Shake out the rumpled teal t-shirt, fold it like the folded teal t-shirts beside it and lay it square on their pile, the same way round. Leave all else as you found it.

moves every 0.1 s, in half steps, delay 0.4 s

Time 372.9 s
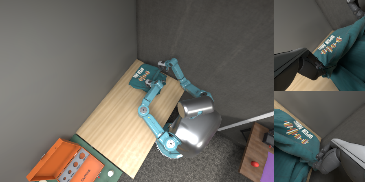C565 R560809463497600502426496567000t515528624i521543623m504544624e621807410 L527809410497600503574504433000t516465624i522450626m504454625e509760328

R515530489502498502500 L515528487502496504500e504526500
R513530489502496504500 L513528489502496504500e506530500
R513528489502496504500 L513530489502498504500e506538498
R512528491502496504500 L515530489504498502500e508534498
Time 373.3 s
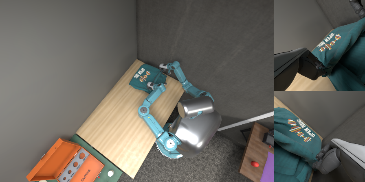C565 R564815460494600505424492564000t515528624i521543623m504544624e628814406 L531816407494600505576508436000t516465624i522450626m504454625e510765329

R512528491504498502500 L512528491504496502500
R508518494502498502500 L508518494
hold
hold
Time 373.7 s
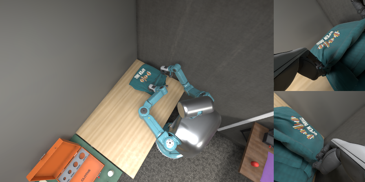C565 R567822458491599507422488562000t515528624i521543623m504544624e634819401 L534823404491599507578512438000t516465624i522450626m504454625e512773328

hold
hold
hold
hold
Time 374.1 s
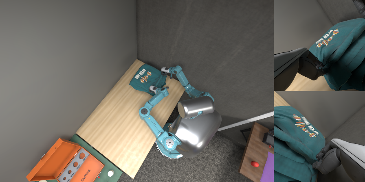C565 R568825457489599508422486561000t515528624i521543623m504544624e636821399 L536826403490599509578514439000t516465624i522450626m504454625e512775328

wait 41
R504508498 L504506496
R506512496 L506512494e504516498
R506508496 Le504516498
R502504498
L500502500
hold
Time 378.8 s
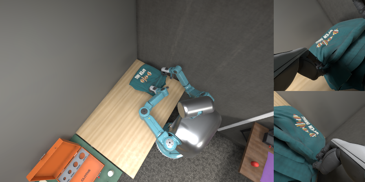C565 R568826457489599508422487561000t515528624i521543623m504544624e636821399 L536826403490599509578514439000t516465624i522450626m504454625e512775328

hold
hold
Rt505539482i497478487m501490494 Lt505461479i495529484m502512492
Rt503529489i499490494m500500497 Lt503473487i497517491m501503496
Rt501509498i501515503m499517502 Lt500496497i499495499m500487499
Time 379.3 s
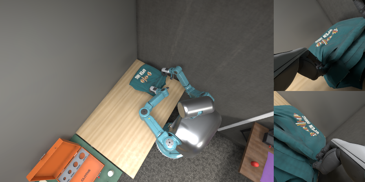C565 R569827456489599508422487561000t515528624i521543623m504544624e637821398 L537827403490599509578514439000t516465624i522450626m504454625e513777328

Rt500495501i501525503m500521502 Lt499511500i500481501m500473503
Rt500491501i501523501m500524501 Lt499515501i499478501m500478501
Rt500487502i500521499m501517500 Lt499516502i499480499m501484500
Rt500495501i500512499m500508501 Lt500507501m500496499
Rt500499500i500508499m500501500 Lt500501500i499494498
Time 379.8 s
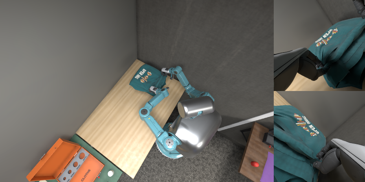C565 R569827456489599508422487561004t515533623i520551625m504553624e637821398 L537827403490599509578514439002t516464623i522447625m504447624e513777328

Ri500502500m500498500 Lm500502500
Ri500497501 Li500499500
Rt500504500i500501501 Lt500492499i500501501
Rt501512498i500496500m500498500 Lt501484497i500507500m500504499
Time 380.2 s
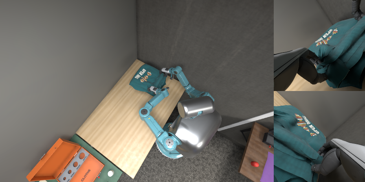C565 R569827456489599508422487561037t515522625i521575624m504572625e637821398 L537827403490599509578513439038t515479625i521425624m504428625e513777328

Rt502520495i500492498m500495498 Lt502476493i500513498m500507497
Ri500491498m500495498 Lt502481494i500513498m500507498
Rt500508498i500495499m500496499 Lt501491497i500507499
Rt499500501i500499501 Lt500501501i500501500
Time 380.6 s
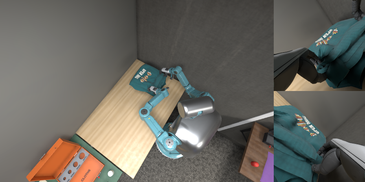C565 R569827456489599508422487561034t515524624i521575625m504571625e637821398 L537827403490599509578513439032t515474624i520425625m504429625e513777328

Rt499495502i500502501m500499501 Lt499505503i500498501m500501501
Rt499495502 Lt499506503i501497501m500500501
Rm500499501
Rt500497501i500502500 Lt500503502
Rt500497501 Lt500503502i500498501m500500501
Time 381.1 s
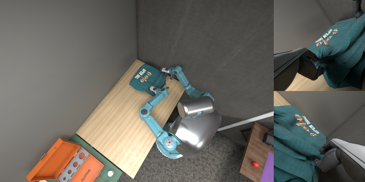C565 R569827456489599508422487561011t516540621i521567624m504566624e637821398 L537827403490599509578513439005t517456619i520436623m504436623e513777328

Ri500501501 Lt500503501
Rt500498501i500501501
Rm500501500 Lm500501500
hold
hold
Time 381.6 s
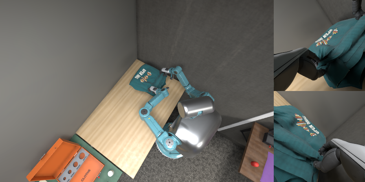C565 R569827456489599508422487561019t515534623i521570625m504565625e637821398 L537827403490599509578513439016t516465624i521432625m504436625e513777328

Lt500501500
R502500498500500498500m500499500 L504500498498500500500
R510500494496500494500 L510500492494500494500
R518500491491500488500t500499500 L517500489490500490500
R521500487489500485500 L519500489491500488500
R521502487491500488500 L521500489491500488500
R519502489494500492500 L521500489492500490500
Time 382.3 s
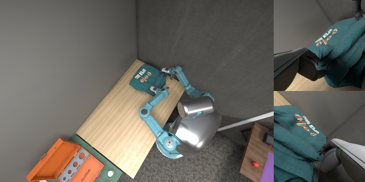C565 R570827456490599508421488561020t515532624i521570625m504565625e637821398 L537827402490599508578512439017t515466624i521432625m504437625e513777328

R519502489494500494500 L521502489494500494500
R519502489 L519502487496500496500
R521502489496500496500 L519502487496500496500
R521502487496500494500 L519502489496500496500t500506501i500502500m500497500
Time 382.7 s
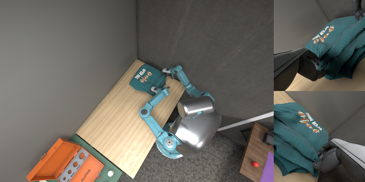C565 R574827453499600501421499561021t515532624i521571625m504565625e638820400 L541827400499600501579501439017t515466624i521432625m504437625e513778328

R517502489496500494500 L516502491496500496500t500511501i500497500m500492500
Rt500495500i500496500m500502500
Rt500491500i500499500m500506500 L502500498i500496500
hold
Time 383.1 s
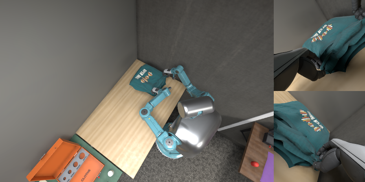C565 R578827451503600498421503561022t515532624i521571626m504565625e640820400 L546827397503600498579497439017t515466624i521432625m504437625e514779329

Li500500501
Li500501500
hold
hold
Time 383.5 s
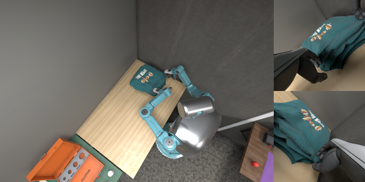C565 R580828449505600497421506561029t515526624i521570626m504568625e641820400 L547828396504600497579495439033t515477625i521429625m504429625e515780329

hold
R500496500i500500499 L500496500
R500484500e506484502 L502486500e506506492
R502470500e514464503 L502470500e515506487
R502458500500500502500i500501500e516450503 L502458498e521496483
R502450498e514444505 L500450498502500500500e521486485
R500448500e510444504 L500450500e521480485
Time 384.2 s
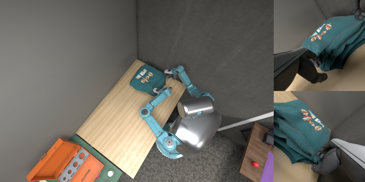C565 R580827449505600497421506561033t515523624i521571625m504571625e641820400 L547827396504600497579495439033t515477625i521429625m504429625e515779329

R500450500e508446502 L500452500e521476487
R500456500e508448500 L500456500e521474489
R500460500e508450498 L500458500e521472489
R500460500e508450498 L500460500e519470489
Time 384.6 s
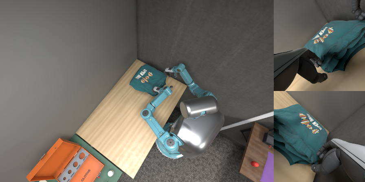C565 R580819449504600497421505561033t515523624i521571625m504571625e644810401 L548818396504600497579495439033t515477625i521429625m504429625e519778326

R498458500e506450498 L500460502e518470491
R500458500e506450500 L500458500e520470491
R500458500e506450500 L500458500e520472491
R500460500e506452498 L500462500e520472491
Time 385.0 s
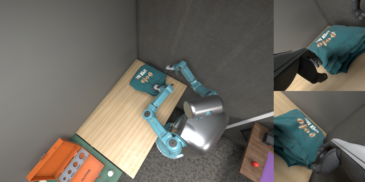C565 R580809449504600497421505561033t515523624i521571625m504571625e645799401 L548808396504600497579495439033t515477625i521429625m504429625e523773323

R500460500e506450498 L500462500e520472491
R500460502e508450500 L500460500e524474491
R500466500e508452498 L500466500e526478491
R500478500e508460496 L500478500498500500500e527486489
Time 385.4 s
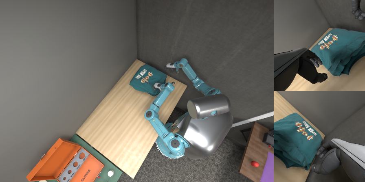C565 R580799449504600497421505561033t515523624i521571625m504571625e647788401 L548799396504600497579495439033t515477625i521429625m504429625e527766321

Re508476498 Le524500493
hold
R500502500500500498500
hold
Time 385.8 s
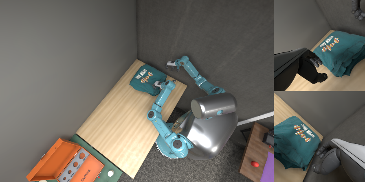C565 R580791449504600497421505561033t515523624i521571625m504571625e648777401 L548791396504600497579495439033t515477625i521429625m504429625e532761319

hold
R500498500 L500498500
Re482512489
Re461524476
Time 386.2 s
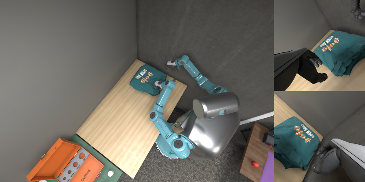C565 R580790449505600497421506561033t515523624i521571625m504571625e649774401 L548791396504600496579494439033t515477625i521429625m504429625e535761318

R498500500e449528470
Re445524469
Re443520469
Re457512476
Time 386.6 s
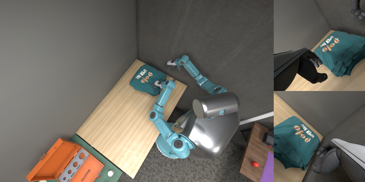C565 R580790450505600497421506561033t515523624i521571625m504571625e648775400 L548790396504600497579495439033t515477625i521429625m504429625e535761318

hold
hold
hold
R500504500t500498500i500501500m500502500 L498504502t500501500i500499500
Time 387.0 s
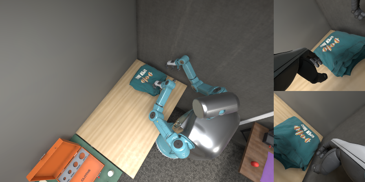C565 R580790450504600497421506561033t515523624i521571625m504571625e637780394 L548790396504600497579495439033t515477625i521429625m504429625e535761318

R496526500500500502500t500493500i500507500m500507500 L494526506502502500500t500506500i500494500m500494500e490500496
R490552502502500504500t500491500i500509500m500509500 L490550510502504502500t500509500i500491500m500491500e478496493
R488564501 L485562511502506504500t500508500e476492493
R488566503502502502500 L483564511502506502500e478490495
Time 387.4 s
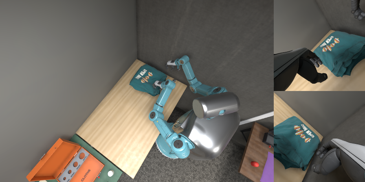C565 R580790450505600497421506561033t515523624i521571625m504571625e634781392 L548790396504600497579495439033t515477625i521429625m504429625e535761318

R488564503504502504500 L483564511504504502500e482488497
R488566501 L485564511504504502500i500499500e488488501
R488564501502500504500 L485562513502504502500e496492502
R490560502502500504500 L485558511502504502500e506504500
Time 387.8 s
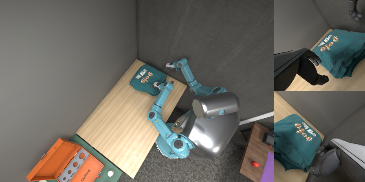C565 R578801450503600497421504561050t515514624i521580625m504580625e635784389 L545801398502600498577497436050t515485625i521421625m504420625e532760317

R494538502 L490536508
L498512502502502500500
hold
L500500500
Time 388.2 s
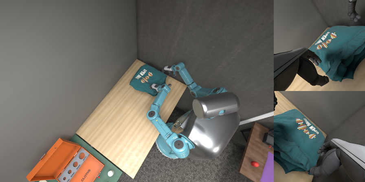C565 R575815451500600499421501562051t515514624i521580625m504580625e636787384 L542815401500600499575499434052t515487625i521420625m504420625e529758318

R500502500 L500502500
R498512500 L500514500
R498524500 L500524502
R498530502 L498530502
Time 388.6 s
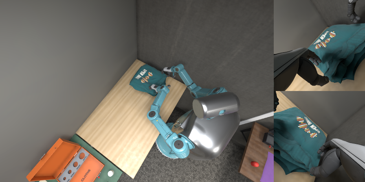C565 R575818451500600500421500562052t515514624i521580625m504580625e636788382 L541818401500600500574500433052t515487625i521420625m504420625e530759317

R498532502 L498530502
R498532502 L498532502
R498528500 L498530500
R498518500 L498518500
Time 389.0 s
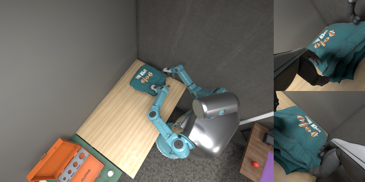C565 R575822451500600499421500562052t515514624i521580625m504580625e636788382 L541821401500600500574500433052t515487625i521420625m504420625e531760317

hold
hold
hold
Rt500502500 Lt500499500
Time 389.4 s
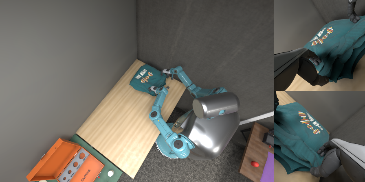C565 R574828451500600499421500562052t515514624i521580625m504580625e636788381 L540828402500600500574500433052t515487625i521420625m504420625e534762317

Rt500506500i500495500m500495500 Lt500495500i500505500m500505500
hold
Rt500505500 Lt500495500i500505500m500505500
Rt500504500i500496500m500495500 Lt500495500i500505500m500505500
Li500505500m500505500
Rt500503500i500496500m500496500 Lt500496500i500505500m500505500
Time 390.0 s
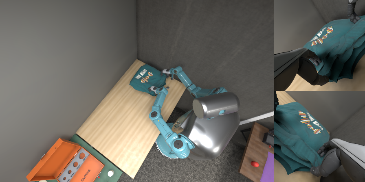C565 R574828451500600500421500562046t515517624i521578625m504578625e636788381 L540828402500600500574500433047t515484625i521422625m504422625e534763317

Rt500503500m500495500 Lt500495500i500505500m500505500
Rt500503500i500497500 Lt500495500i500505500m500505500
Rt500503500i500497500m500495500 Lt500495500i500505500m500505500
Rt500503500i500497500m500495500 Lt500495500i500505500m500505500
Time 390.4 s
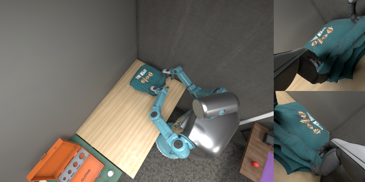C565 R574828451500600500421500562037t515521624i521574625m504573625e636788381 L540828402500600500574500433036t515479625i521427625m504429625e534763317

Rt500504500i500497500m500495500 Lt500494500i500506500m500505500
Ri500497500m500495500 Lt500494500i500506500m500505500
Rt500504500i500497500m500495500 Lt500494499i500507499m500505500
Rt500504500i500497500m500495500 Lt500494499i500507499m500505500
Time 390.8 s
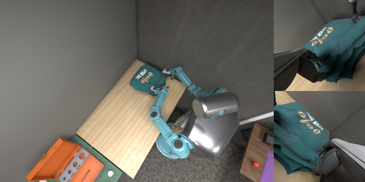C565 R574828451500600500421500562030t515525624i521570625m504568625e636788381 L540828402500600500574500433026t515474625i521432626m504435625e534763317

Rt500504500i500497500m500495500 Lt500494500i500506500m500505500
Rt500504500i500497500m500495500 Li500505500m500505500
Rt500504500i500497500m500495500 Lt500495500i500506500m500505500
Rt500504500i500496500m500494500 Lt500494500i500507500m500506500
